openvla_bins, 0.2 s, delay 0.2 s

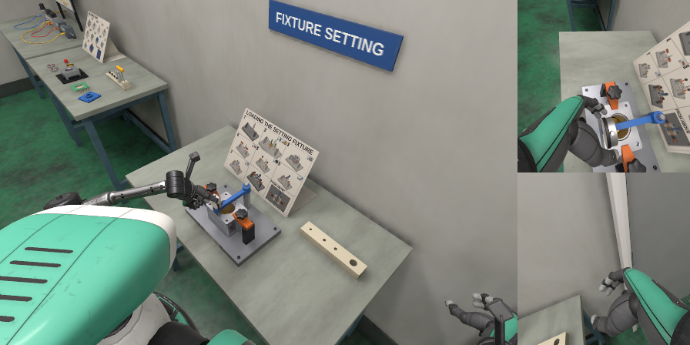R 429 271 619, -10 -5 99, 99 -9 10, 44, tips 15 17 124, 24 76 125, 7 77 125, -10 40 66, -21 39 59. L -161 97 1042, 69 43 59, 63 6 -78, 67, tips 15 -6 124, 24 -88 126, 7 -88 125, -10 -41 66, -21 -39 59. Base. Camera 963, 0 -73 -68

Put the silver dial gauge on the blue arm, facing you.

128 128 128 128 128 128 118 128 128 128 128 128 128 128 128 128 128 128 128 128 128 128 109 107 116 136 130 133 182 128 129 128 128 127 128 128 127 128 128 128 128 128 128 128 128 128 128
